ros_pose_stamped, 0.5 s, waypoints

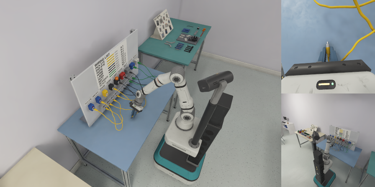R 478 197 31, 11 46 -88, 97 -23 0, 13. Base. Camera -20 948 1254, 34 -60 -72, -87 -49 0
pose: {position: {x: 0.4779, y: 0.1973, z: 0.0306}, orientation: {x: -0.760, y: -0.604, z: -0.189, w: 0.149}}
gripper: {position: 0.0128}
base: {forward: 0.0000, left: 0.0000, turn_left: 0.000}

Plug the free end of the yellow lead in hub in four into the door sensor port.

pose: {position: {x: 0.4784, y: 0.2323, z: 0.1109}, orientation: {x: -0.864, y: -0.441, z: -0.216, w: 0.109}}
gripper: {position: 0.0004}
base: {forward: -0.0001, left: 0.0000, turn_left: 0.000}
